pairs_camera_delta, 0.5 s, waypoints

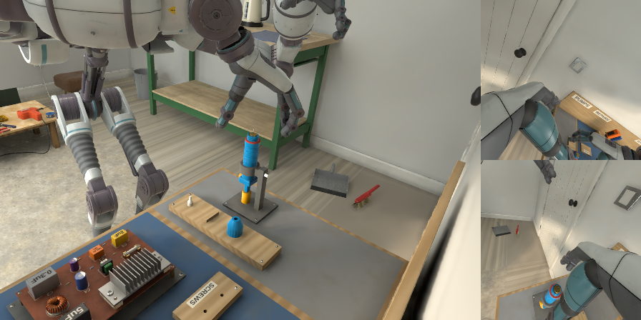R 32 -77 688, -17 76 62, 98 4 22, 118, tips 22 -12 152, 33 129 154, 9 122 155. L 176 -349 801, -45 73 -52, -88 -46 12, 119, tips 21 14 152, 30 -130 154, 6 -130 154. Camera 488, 8 -86 -50

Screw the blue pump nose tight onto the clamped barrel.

R: position x=-4 y=+10 z=-16 rotation rx=-1.1 ry=+0.5 rz=+0.0 grip=-11 thumb thumb_x=-1 thumb_y=+8 thumb_z=+1 index index_x=+1 index_y=-7 index_z=+0 middle middle_x=+0 middle_y=-6 middle_z=-1 | L: position x=+0 y=+0 z=+0
